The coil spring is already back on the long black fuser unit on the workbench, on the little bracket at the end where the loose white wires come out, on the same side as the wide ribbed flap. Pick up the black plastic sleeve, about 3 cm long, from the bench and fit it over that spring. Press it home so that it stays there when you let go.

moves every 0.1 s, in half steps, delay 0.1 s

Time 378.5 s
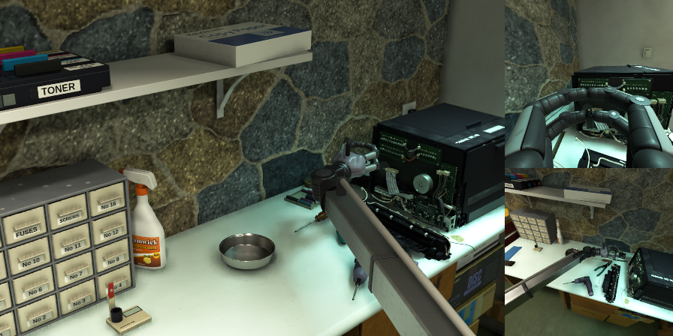C522 R584659674559490580581501441000t518492630i518505630m482512631r482488630e552666599

R500546500e500542500
R500548500e500544500
R500550500e500542500
R500548500e498544501
R500548500e498542501
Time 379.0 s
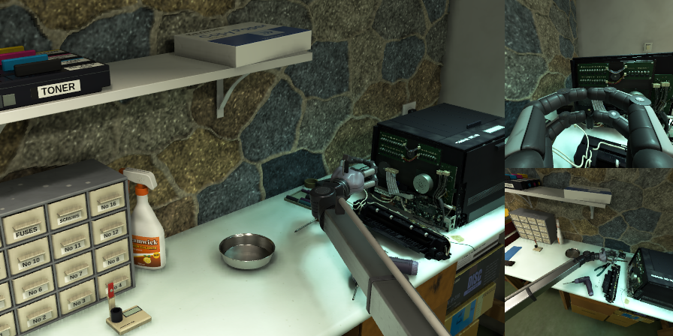C522 R584671674559490580581501441000t518492630i518505630m482512631r482488630e552678599

R500548500e498544501
R500548500e500542500
R500544500e501544502
R501538502e501544502
R501526502e501530502
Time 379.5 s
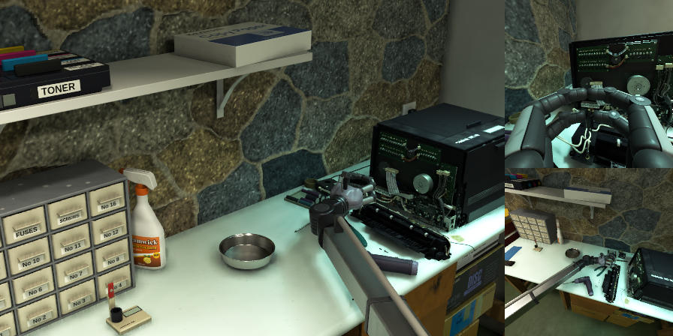C522 R584683674558489580581501441000t518492630i518505630m482512631r482488630e552691600

R500512500e500514500
hold
hold
hold
R501506502498500501500
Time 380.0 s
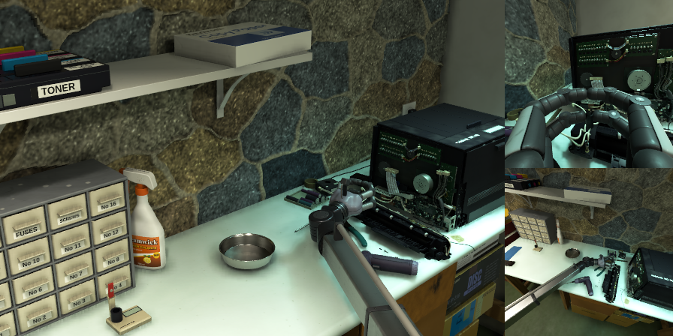C522 R584685674558488580581501441000t518492630i518505630m482512631r482488630e552693600

R500512504495500503500
R500518504494500505500
R500520504492500506500
R500520504492500506500
R501520506492500506500
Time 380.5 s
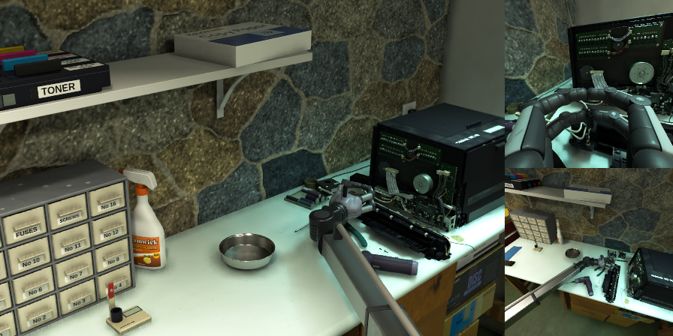C522 R584690675559496581581502441000t518492630i518505630m482512631r482488630e552693601

R502516504
R501512502495500503500
R501508502
hold
R500504500
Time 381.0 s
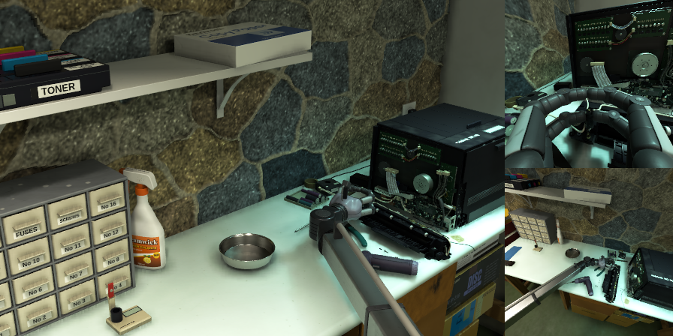C522 R584693676559500581581501441000t518492630i518505630m482512631r482488630e552692601

hold
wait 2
Rt500502499i500497498
hold
Ri500497499
R498500501498500501500
